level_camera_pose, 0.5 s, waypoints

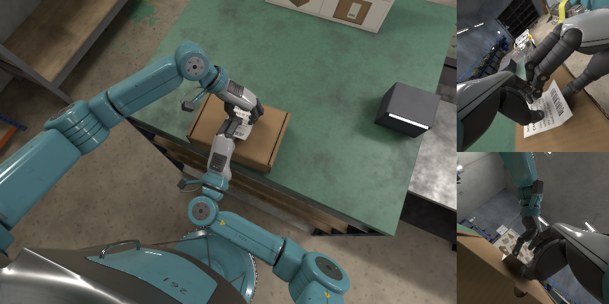R -37 585 267, 32 53 79, 20 -85 49, 38, tips 14 18 124, 21 72 126, 4 71 125. L -10 612 311, 3 100 -7, -98 4 18, 26, tips 15 -26 124, 21 -67 125, 4 -67 125. Base. Camera 707, -8 94 33, 100 8 0
R491646317532553579520415549038t500500500i500500500m500500500 L497653328503600493402504518026t500500500i500500500m500500500 B500500500

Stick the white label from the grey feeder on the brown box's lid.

R490637310529557577519418554032t501506500 L497654328503600493402504518027t497500500m500498501
